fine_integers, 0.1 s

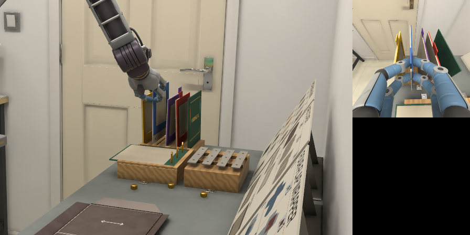R 707 -428 1023, 83 -2 -55, 0 -100 4, 0, tips 18 -6 146, 18 8 146, -18 8 146, -18 -6 146. Camera -889 -939 1304, 94 26 -21, 27 -96 4
70665,-42832,102295,27378,358,14660,0,1848,-603,14560,1842,846,14626,-1842,829,14569,-1842,-626,14588

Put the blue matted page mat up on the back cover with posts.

66810,-42963,105696,27394,369,14681,0,1848,2274,12674,1842,-3396,11399,-1842,-3167,11576,-1842,3343,11521
